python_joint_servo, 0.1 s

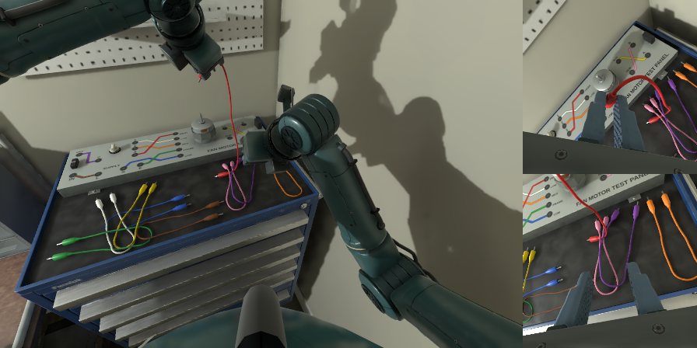R joints 40 0 -34 115 18 -105 32, 490 8 1119, 58 33 -75, 32 -93 -17, 40. L joints 103 31 -82 94 61 -86 18, 603 124 1265, 70 5 -71, -47 -71 -52, 11. Torso joints 494. Base. Head 0 43. Camera 112 0 1427, 73 0 -68, 0 -100 0
right.servo_j([0.693, 0.000, -0.593, 2.007, 0.309, -1.828, 0.552])
right.gripper.move(0.040)
left.servo_j([1.799, 0.533, -1.425, 1.637, 1.065, -1.503, 0.322])
left.gripper.move(0.011)
torso.move(0.494)
base.move(0.000, 0.000, 0.000)
head.move(-0.001, 0.752)

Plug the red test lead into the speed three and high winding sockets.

right.servo_j([0.754, -0.020, -0.638, 1.918, 0.319, -1.798, 0.484])
left.servo_j([1.807, 0.575, -1.344, 1.664, 1.016, -1.433, 0.425])
left.gripper.move(0.000)
